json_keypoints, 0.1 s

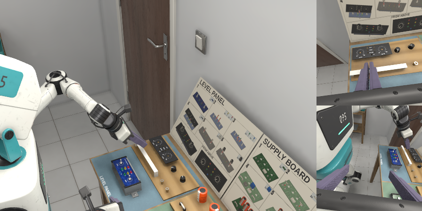R 264 -127 179, -4 79 -61, 100 5 0, 128. L 533 210 78, 61 6 -79, 9 -100 0, 4. Camera 242 -866 1056, 26 77 -58, 94 -33 -2
{"right": {"points": [268.2, -221.2, 252.9, 190.0, -130.0, 179.2, 337.8, -123.3, 179.1]}, "left": {"points": [459.1, 203.7, 172.5, 533.8, 198.4, 78.0, 531.6, 222.4, 78.0]}}

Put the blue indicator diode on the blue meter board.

{"right": {"points": [268.2, -221.0, 252.8, 189.9, -129.7, 179.1, 337.8, -123.0, 179.1]}, "left": {"points": [439.6, 187.4, 190.5, 514.4, 181.2, 96.0, 512.1, 207.3, 96.0]}}
